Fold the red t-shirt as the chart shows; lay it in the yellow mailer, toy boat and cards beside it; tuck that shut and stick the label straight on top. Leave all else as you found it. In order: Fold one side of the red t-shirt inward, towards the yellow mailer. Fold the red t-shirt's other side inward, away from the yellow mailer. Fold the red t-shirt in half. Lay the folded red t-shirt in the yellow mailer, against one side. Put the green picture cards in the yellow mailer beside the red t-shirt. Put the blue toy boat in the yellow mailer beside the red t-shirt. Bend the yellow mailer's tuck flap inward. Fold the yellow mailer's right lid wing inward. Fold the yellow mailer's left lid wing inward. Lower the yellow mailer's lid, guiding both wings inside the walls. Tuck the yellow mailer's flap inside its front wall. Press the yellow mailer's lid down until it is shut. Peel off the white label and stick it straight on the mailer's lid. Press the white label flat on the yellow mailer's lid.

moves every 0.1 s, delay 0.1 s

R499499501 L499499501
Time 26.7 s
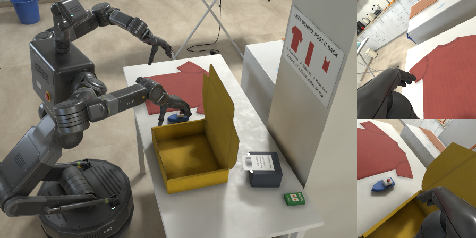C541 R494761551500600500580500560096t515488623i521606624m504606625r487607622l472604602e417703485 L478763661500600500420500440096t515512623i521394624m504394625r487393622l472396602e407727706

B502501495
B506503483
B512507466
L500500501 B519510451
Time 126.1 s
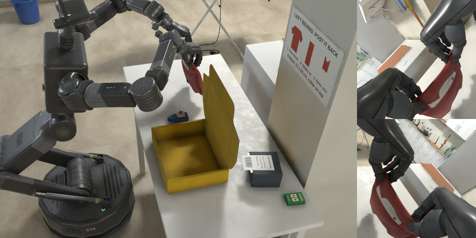C541 R514744625513598512573482566003t514533626i518550625m504552625r487548622l473549610e471714527 L506744654517599497402517514003t516463625i522444626m503446626r487451622l472451609e426717721

R483474489 L484474491501501500500
R481476488500501500500 L482476490500502500500
R480478487500501500500 L481478489e496486497
R479479487500502500500 L480479489500501500500
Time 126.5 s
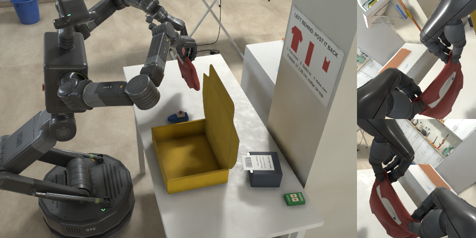C541 R507735621513598511574483564003t514533626i518550625m504552625r487548622l473549610e469710525 L500734650517599497403517516003t516463625i522444626m503446626r487451622l472451609e426712720

R478481486e489489488 L478480488
R477482486 L477482487500501500500
R477485486499501500500 L477485488
R477488487 L477487488
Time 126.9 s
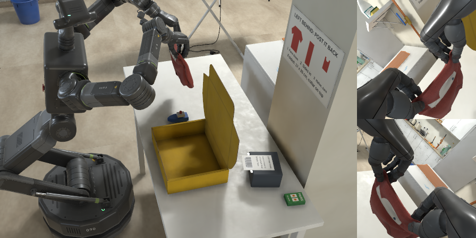C541 R498727616513598511576482563003t514533626i518550625m504552625r487548622l473549610e464705519 L491727644517599496403517517003t516463625i522444626m503446626r487451622l472451609e424705719

R477491487 L477491488
R476492487 L477493488
R476494486500500500500 L476494488e496489497
R476495486 L475494488
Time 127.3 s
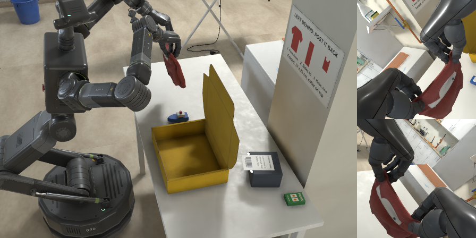C541 R489724611513598511576483563003t514533626i518550625m504552625r487548622l473549610e460704514 L482724640517599496403517517003t516463625i522444626m503446626r487451622l472451609e423702717

R476495487 L475494488
R477496488 L477495489
R485496492 L485496494
L493498498
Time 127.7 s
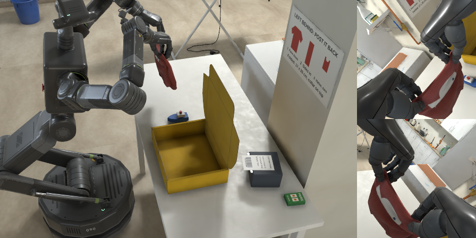C541 R481722606514598511576482563003t514533626i518550625m504552625r487548622l473549610e457704510 L474722635517599497403517517003t516463625i522444626m503446626r487451622l472451609e422698716

hold
hold
hold
hold
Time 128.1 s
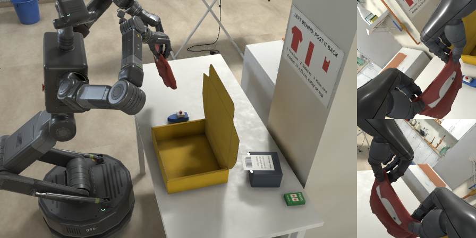C541 R481722606513598511576483563003t514533626i518550625m504552625r487548622l473549610e457704510 L474722635517599496403517517003t516463625i522444626m503446626r487451622l472451609e422698716

hold
hold
hold
hold
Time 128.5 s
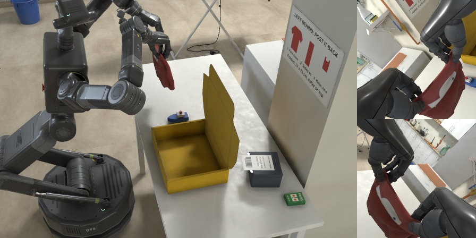C541 R481722606513598511576483563003t514533626i518550625m504552625r487548622l473549610e457704510 L474722635517599496403517517003t516463625i522444626m503446626r487451622l472451609e422698716

hold
hold
hold
hold
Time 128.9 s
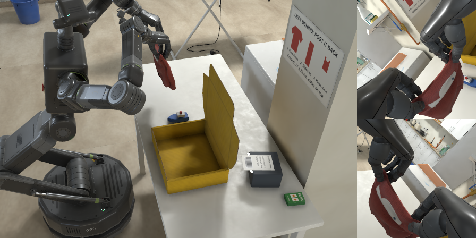C541 R481722606513598511576483563003t514533626i518550625m504552625r487548622l473549610e457704510 L474722635517599496403517517003t516463625i522444626m503446626r487451622l472451609e422698716

hold
hold
hold
hold
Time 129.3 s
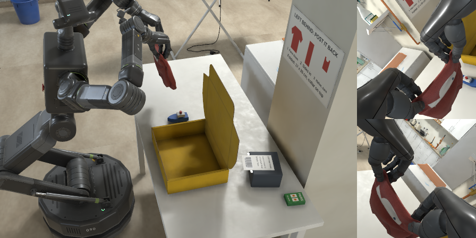C541 R481722606513598511576483563003t514533626i518550625m504552625r487548622l473549610e457704510 L474722635517599496403517517003t516463625i522444626m503446626r487451622l472451609e422698716

hold
hold
hold
B500498500
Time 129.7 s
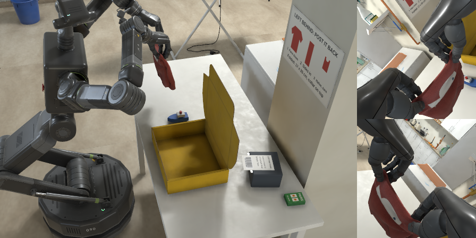C541 R481722606513598511576483563003t514533626i518550625m504552625r487548622l473549610e457704510 L474722635517599496403517517003t516463625i522444626m503446626r487451622l472451609e422698716

B500492500
B500483500
L500499498501500500500 B500474500
B500465500
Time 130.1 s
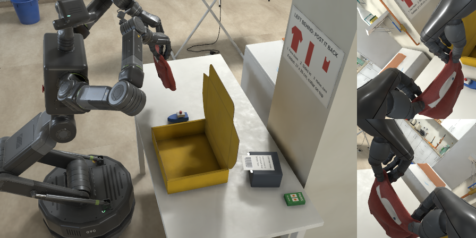C541 R482722601513599511576483563003t514533626i518550625m504552625r487548622l473549610e458704504 L475722630517599496403517517003t516463625i522444626m503446626r487451622l472451609e423698710

B500458499
B500451499
B500447500
B501442500
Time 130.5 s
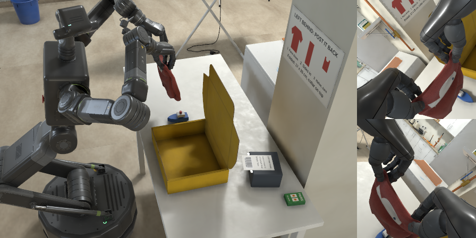C541 R487722583513598511576483563003t514533626i518550625m504552625r487548622l473549610e462704490 L480722612517599497403517518003t516463625i522444626m503446626r487451622l472451609e427698695

B501438500
B501435499
B500434500
B500433499
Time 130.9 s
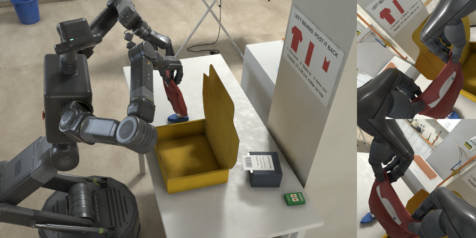C541 R495722554513598511576483563003t514533626i518550625m504552625r487548622l473549610e470704458 L488722583517599497403517518003t516463625i522444626m503446626r487451622l472451609e436698664

B500434500
B500436499
B500440500
B500443500
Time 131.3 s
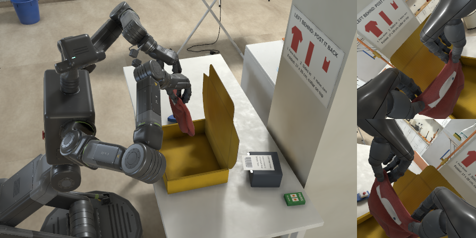C541 R502722527513598511576483562003t514533626i518550625m504552625r487548622l473549610e477704431 L494722556517599497403517518003t516463625i522444626m503446626r487451622l472451609e443698637

B501449500
B501455499
B500461499
B500469500
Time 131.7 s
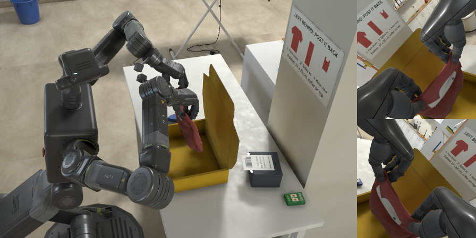C541 R507722507513598511576483562003t514533626i518550625m504552625r487548622l473549610e482704412 L500722536516599497403517518003t516463625i522444626m503446626r487451622l472451609e448698618

B500477500
B500486500
hold
hold
